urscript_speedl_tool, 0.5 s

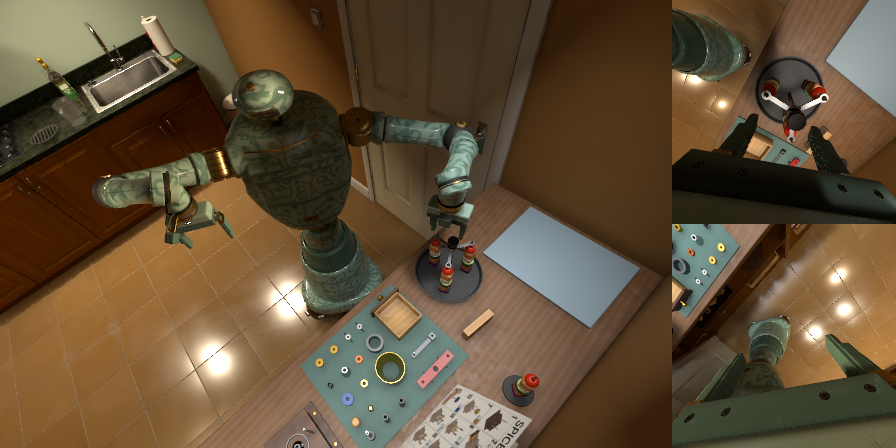R -483 700 509, 0 100 0, -99 0 -17, 110. L 169 864 563, 1 100 0, 87 -1 -50, 70. Base. Camera 1980, -15 80 58, 98 19 0

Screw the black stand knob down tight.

speedl(in_tool([0.000, 0.000, 0.000, 0.00, 0.00, 0.00]), a=5) # right
rq_move(0) # right
speedl(in_tool([0.019, -0.171, -0.024, 0.00, 0.01, 0.00]), a=5) # left
rq_move(93) # left
set_base([0.000, 0.000, 0.000])
